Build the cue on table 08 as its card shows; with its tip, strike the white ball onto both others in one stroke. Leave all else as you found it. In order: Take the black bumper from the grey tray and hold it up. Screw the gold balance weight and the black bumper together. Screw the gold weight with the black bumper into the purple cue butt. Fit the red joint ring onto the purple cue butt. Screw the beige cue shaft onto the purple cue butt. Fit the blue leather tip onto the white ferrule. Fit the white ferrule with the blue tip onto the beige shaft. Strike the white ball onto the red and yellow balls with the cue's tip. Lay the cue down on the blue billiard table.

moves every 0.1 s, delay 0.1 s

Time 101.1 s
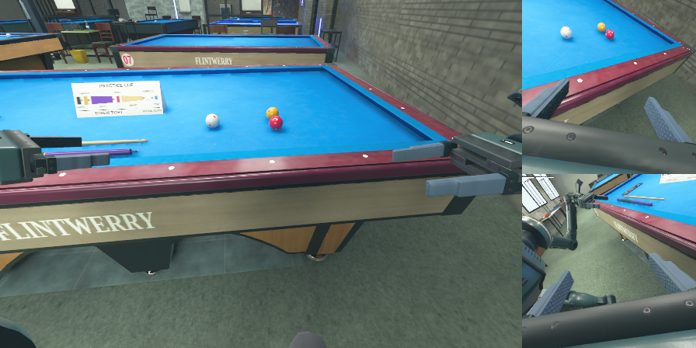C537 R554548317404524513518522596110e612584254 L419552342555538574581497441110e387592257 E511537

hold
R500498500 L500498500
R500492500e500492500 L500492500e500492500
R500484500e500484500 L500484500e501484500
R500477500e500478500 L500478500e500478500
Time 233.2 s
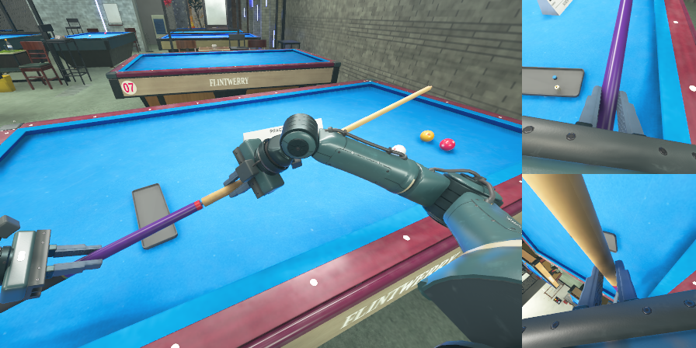C536 R480582349438575522547558433019e585564321 L415602321568553550545524414023e368555220 E476536

R500500498483504492500 L501498501513496506500
R499501498483505492500 L500499501513496506500
R499501498484505492500 L500499501513497506500
R499501497484504492500 L500499501513497506500
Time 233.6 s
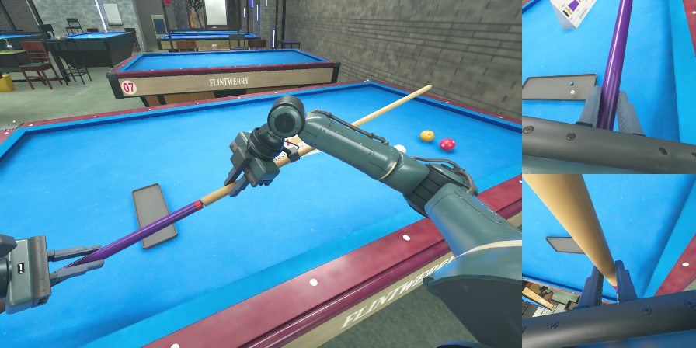C536 R481582348447585506546535419019e577562325 L414601321560547564547544423023e368556214 E476536

R500500497483504492500 L501499500513496506500
R499500498483504492500 L501499501513496506500
R499500498483504493500 L501499501513497506500
R499500497484505493500 L500499501513497506500
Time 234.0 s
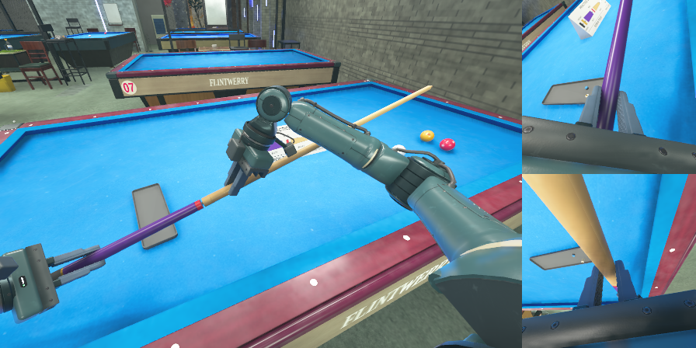C536 R481582348457589489542509410019e570561328 L414601321553538576547561436023e368559209 E476536

R499500497484505493500 L501499501513497506500
R499500498483504493500 L501499501513496506500
R499500498483504493500 L501499501513496506500
R499500498483505493500 L501499501513497506500
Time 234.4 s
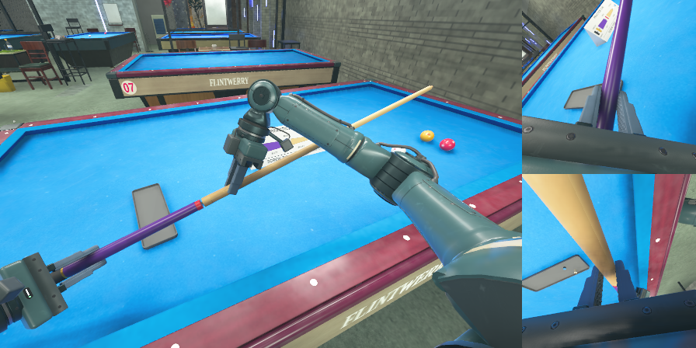C536 R481582348464589471535484408019e563559330 L414601321545527585544576452023e371567204 E476536

R499500497483505493500 L502498501513497506500
R499500497483504493500e485493503 L502498500513496506500
R499500497483504493500e487487504 L502498500514496506500
R499500498483504493500 L502498501514496507500
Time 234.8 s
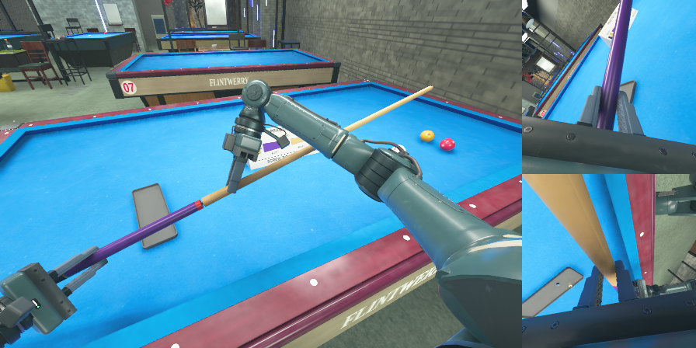C536 R481582348471583452525459413019e556557331 L414601321538514591540586470023e378580199 E476536

R499500498484504494527e486491502 L501498501512496506500e536540492
R499500498489503496500 L501499500508498504500
hold
hold
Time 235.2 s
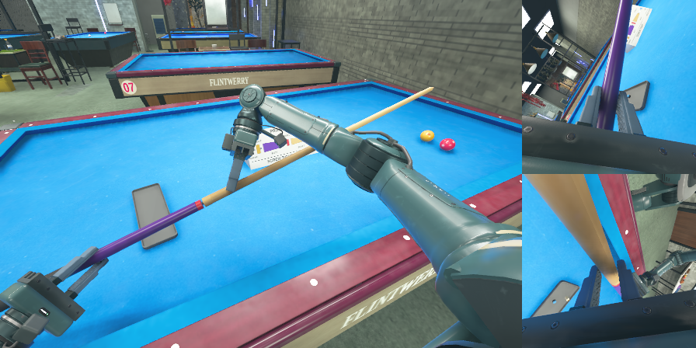C536 R481582347474574438516440422029e552554332 L413601321533502594534593486023e391596195 E476536

hold
hold
R500500500501499501500 L500499500499501500500
R500500500507498503500 L501500500494502498500
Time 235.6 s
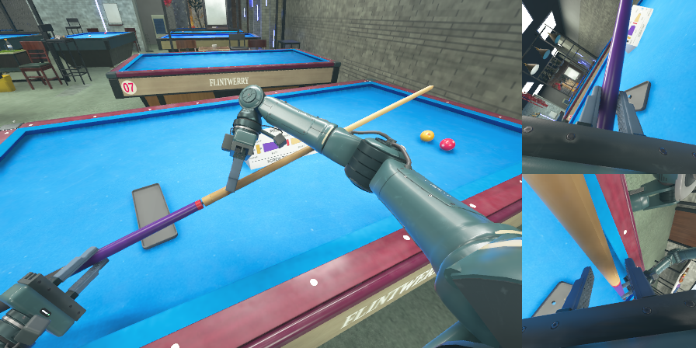C536 R481582347474573437516439422046e551554332 L413601321533501594535593487023e392596195 E476536

R500500500514496506500 L501500500488504495500
R501500500518495508500 L501499500485505494500
R500500501518494508500 L500499499485505494500
R500500501517494508500 L500500499485505494500
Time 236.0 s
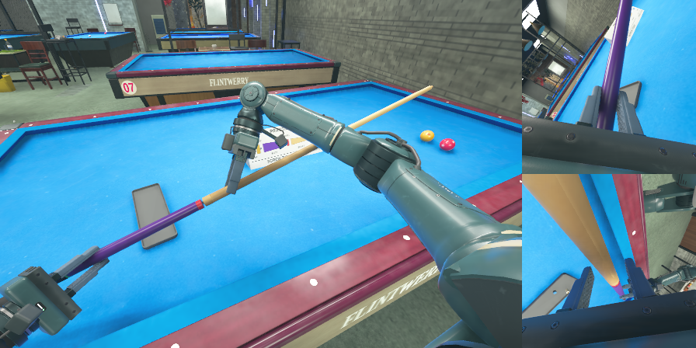C536 R481582347471581449524455414046e557554332 L414601322537512592540588472023e380584198 E476536

R500500500517495508500 L500501499485505494500
R500500500518495508500 L499500499485505494500
R500500501518495508500e521498496 L499499499485504494500
R500500501518494508500 L499499499485504494500
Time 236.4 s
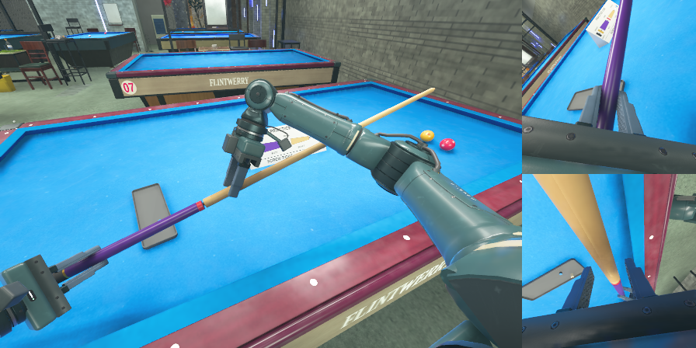C536 R480582347465588469535481408046e564554331 L414601321546528584544575451023e371568204 E476536

R500500501517494508500 L499500499484504494500
R500500500517495508500 L500499499484505494500
R500499500517495508500 L500499500485504494500
R500500500518495508500 L501499500485504494500
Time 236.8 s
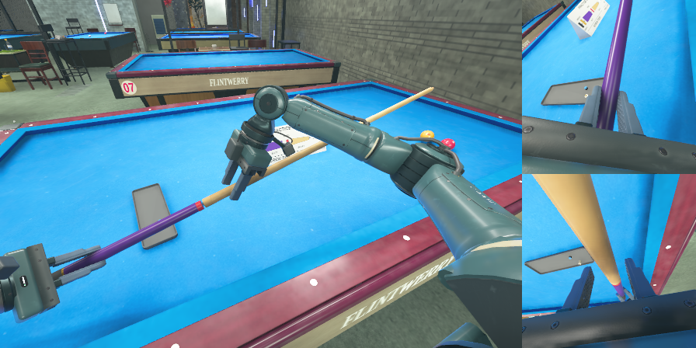C536 R480582348456589489543510410046e573555328 L415602321555541572547557432023e369561210 E476536

R500500501518495508500 L500499499485504494500
R500500501517495508500 L500498499485504494500
R500499500517494507500 L500499499485505494500
R500499500518494507500 L500499499485505494500
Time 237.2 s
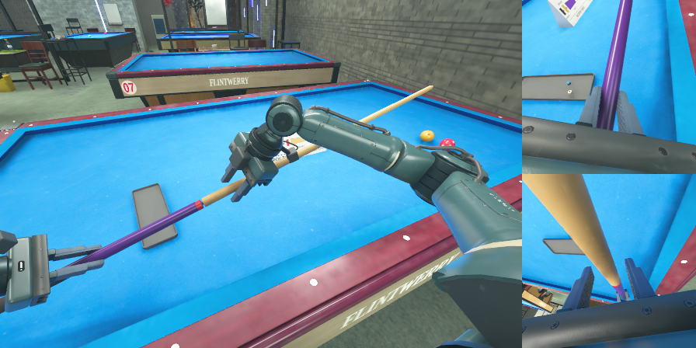C536 R480582348446584508547538420046e581557325 L415601321564550558546535419023e369560216 E476536

R500499501518495508500 L501499499485505494500
R500500501517495508500 L501499500485504494500
R500500500517495508500 L500499500485504494500
R500500500518494508500 L500499499485504494500
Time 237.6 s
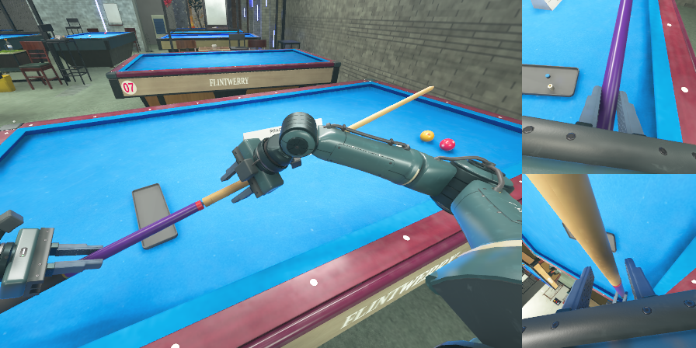C536 R480582348436573524547562437046e588559321 L415602321573555541542511410023e370560224 E476536

R500499500518494508500 L500499499485505494500
R500499500517495508500 L501499499485505494500
R500500500517495508500 L500499499485505494500
R500500500518495508500 L500499499485504494500
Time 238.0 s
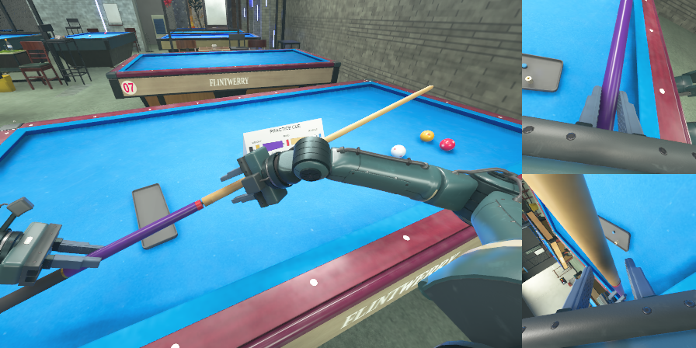C536 R480581348426557535543581459046e595561315 L415602320581554523536487407023e372560233 E476536

R500499500518495508500 L500499499485504494500
R500499501517495508500 L501499500485504494500
R500499501517494508460 L500499500485505494500
R500499501518494508460 L500499499484505494500
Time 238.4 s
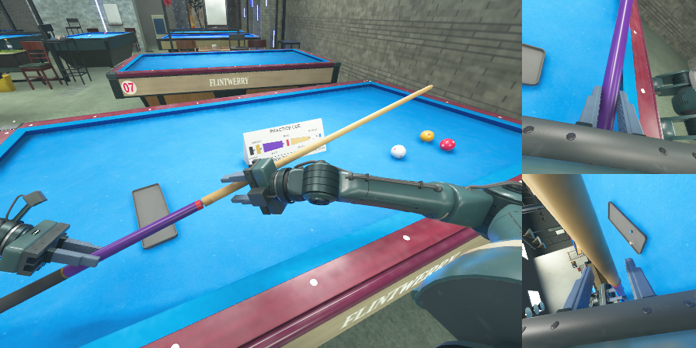C536 R480581348416535542533594488045e600565309 L415602320587549504526461412023e378561246 E476536

R500499500517495507460 L500499499485504494500
R500500499510497505500 L501499500491502497500
R500500499504499502500
hold
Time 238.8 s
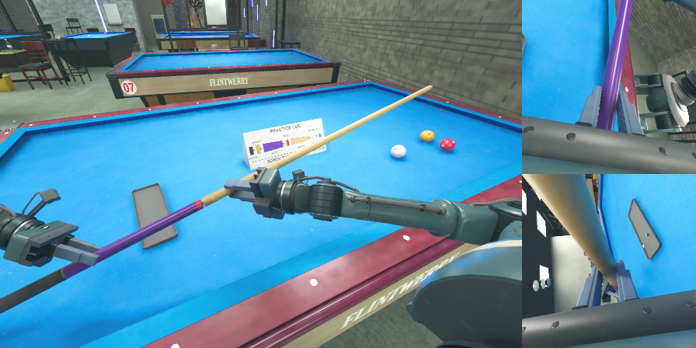C536 R480581349411520542525596508020e602569305 L415602319590542492518445418023e382562252 E476536

R499500500499501499500 L500499500501500501500
R499501500492502497500 L500499501506498503500
R500501500486504494500 L500499500511496506500
R500500499483506492500 L500499500515496507500
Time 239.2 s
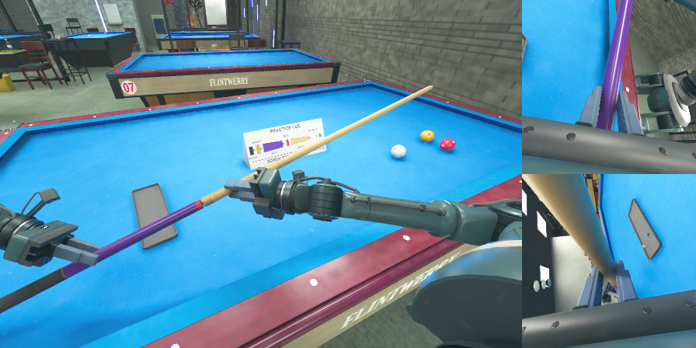C536 R480581349412523542527596504019e601568306 L415602320590544494520448417023e381562251 E476536

R500500499482506492500 L500500501515496507500
R500501500482506492500 L500499501515495507500e487494476
R499501500482505492500 L500499500515495507500
R499501499482505492500 L500499500515495507500
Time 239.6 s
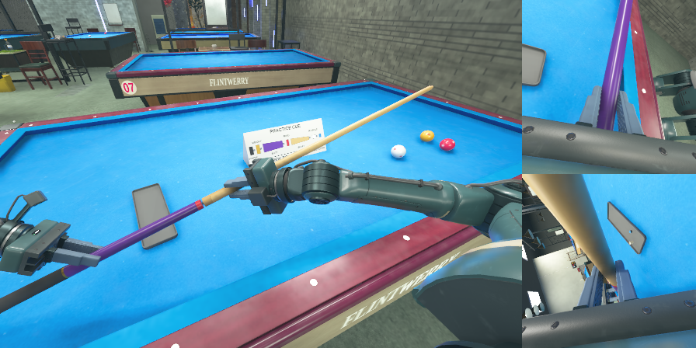C536 R480581348419543540537590478019e599562312 L415602320585551511530470409023e375561240 E476536

R500501499482506492500 L500499501515496507500
R500501499482506492500 L500499501515496507500
R500501499483505492500 L500499501514496507500
R499500499489503495500 L500499500508497504500
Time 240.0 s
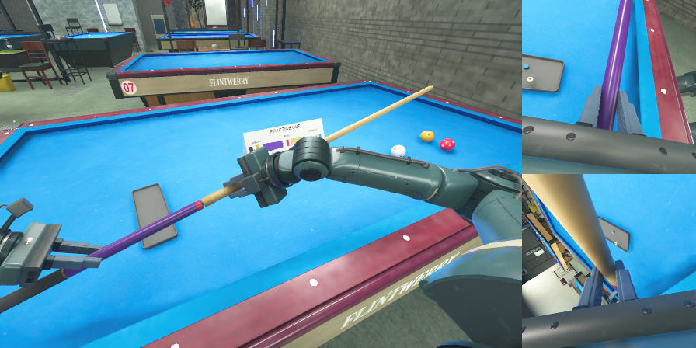C536 R480582348428562533544576452019e593560317 L415602320578555529538495408023e371560230 E476536

L500499500503499502500
L500499500500500501500
hold
R500501500499500500500 L500499500500500501500
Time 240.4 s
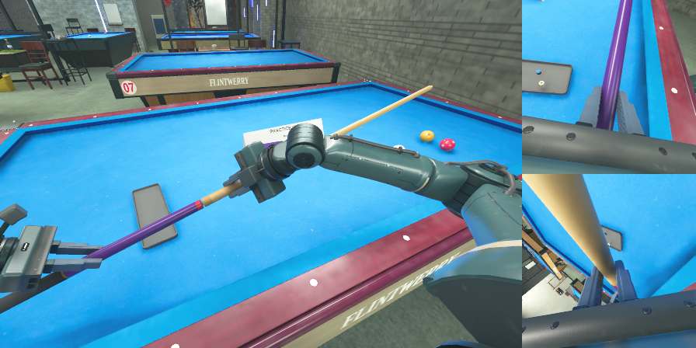C536 R480581348432568528546569444019e591559319 L415602320575555536541504409023e370560226 E476536

R500501500493502497500 L500499501506498503500
R500501499486504494500 L500499501511497506500
R499500499483505492500 L500499500514496507500
R499500499482505492500 L500499500515495507500
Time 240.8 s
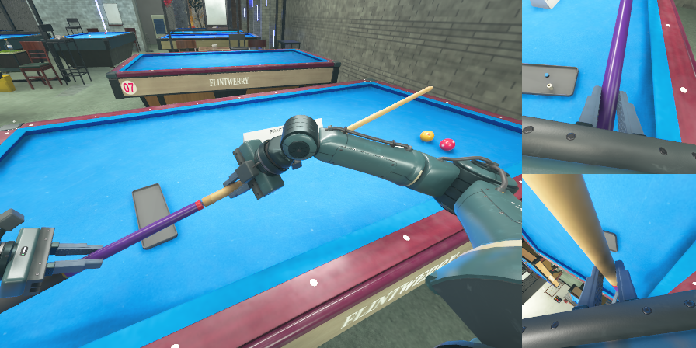C536 R480582348437575522547558434019e588558321 L415602321571554544543516411023e370560223 E476536

R500500499482505492500e482492511 L500499500515495508500
R500500498482505492500 L500499501515496507500
R500500498482505492500 L499499501515496508500
R499500499482505492500 L499499501515496508500
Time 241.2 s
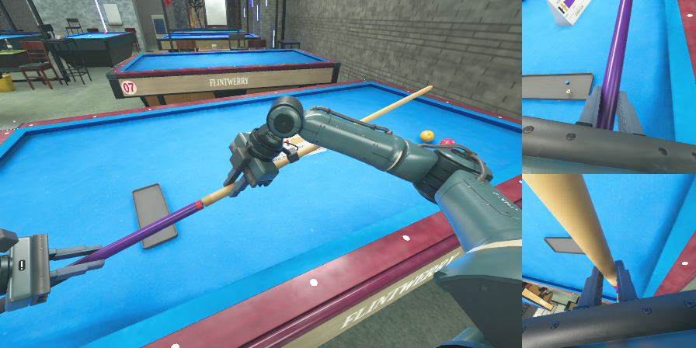C536 R480582348448585505546533418019e581555325 L415602321562549561547539421023e369561215 E476536

R500501499482505492500 L500499500515495507500
R500500498482505492500 L500499500515495507500
R500500498482505492500 L499499501515496507500
R500500498482505492500 L499499501515496507500
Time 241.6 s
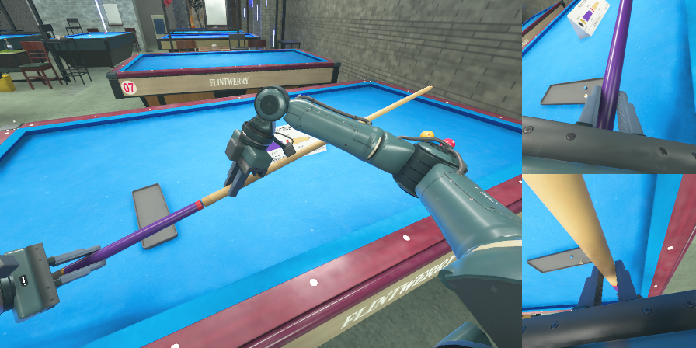C536 R480582348458590486541505409019e573554329 L414601321553539575547560436023e369562209 E476536

R500500499482505492500 L500499501515496507500
R500500499482504492500 L501498500515496507500
R500500499482505492500 L501499500515496507500
R500500498482505493500 L501498501515496507500
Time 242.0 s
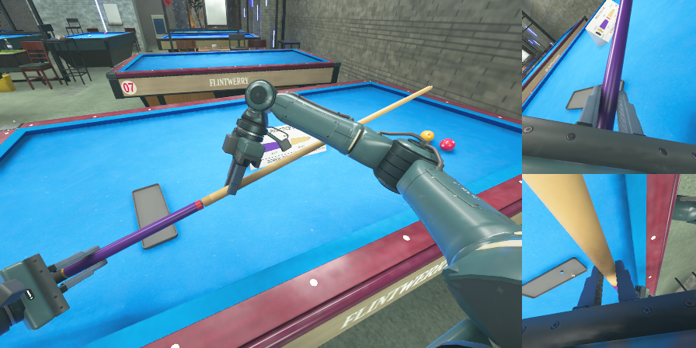C536 R480582348466587465533476409019e564553331 L414601321544526586544577454023e372569204 E476536

R500500498483505493500 L501498501515496507500
R499500499483504493500 L501498501516496507500
R499500499482504492500 L501498500516495507500
R500500498483504493527 L501498500515496507500
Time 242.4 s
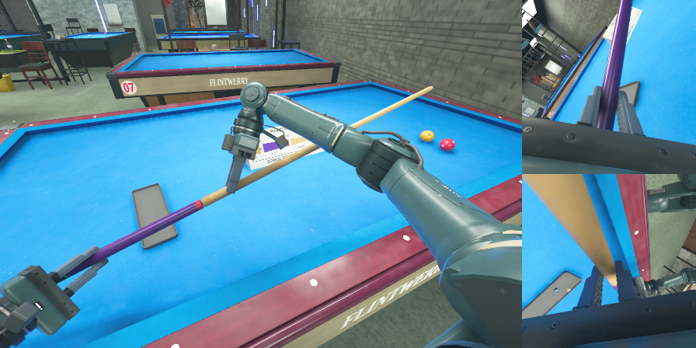C536 R480582347472580446521451416019e557553332 L414601321536510593538589476023e381585198 E476536

R500500498489503496500 L501499500509497505500
R501500500496501498500
hold
hold
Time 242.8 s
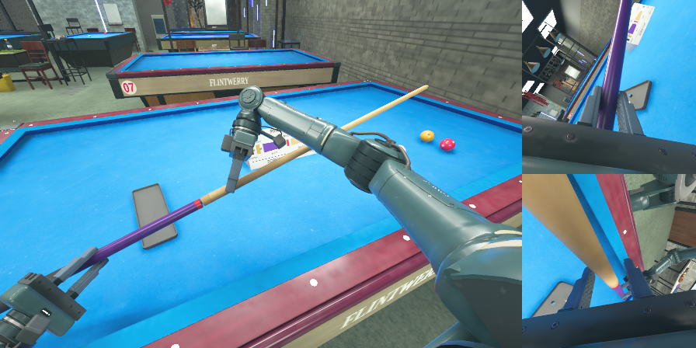C536 R480582347474573437516439422046e551554332 L413601321531501595535593487023e392596194 E476536

L501499500500502501500
R500500500501500501500e503496501 L500499501499501501500
R500500500507498503500 L501499500494502499500
R500500500514496506500 L501500500488503496500
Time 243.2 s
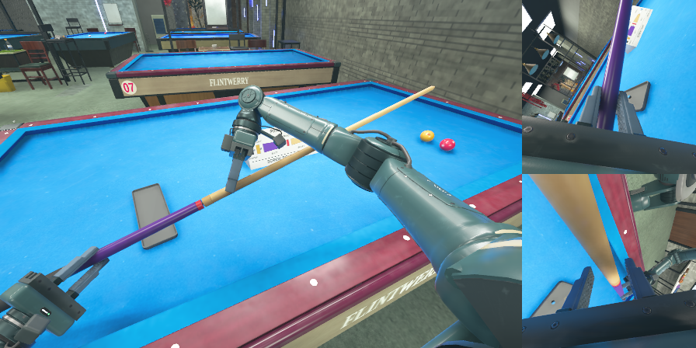C536 R480582347474574438516440421046e551553332 L414601322533502594535593485023e392596195 E476536

R500500500518495508500 L500500499485505495500
R500501501518494508500 L500500499484506495500
R500500501517494508500 L500500499484505494500
R500500501517495508500 L498501498484504495500
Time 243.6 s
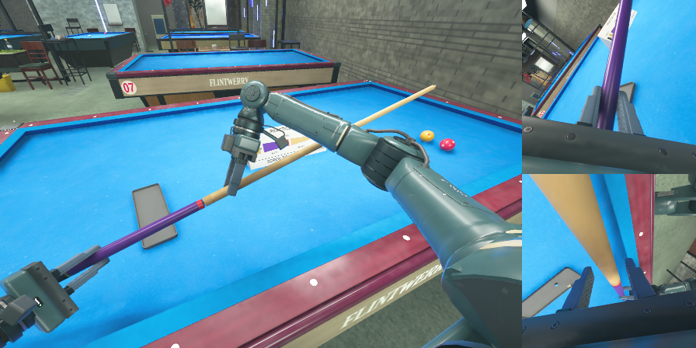C536 R480582347470585456529464411046e559553332 L414601322541518589542583464023e378580200 E476536

R501500500518495508500 L499500498485505495500
R500500500518495508500 L499499499485505494500
R500500501517495508500 L500500499485505495500
R500500501517494508500 L499499500485504495500
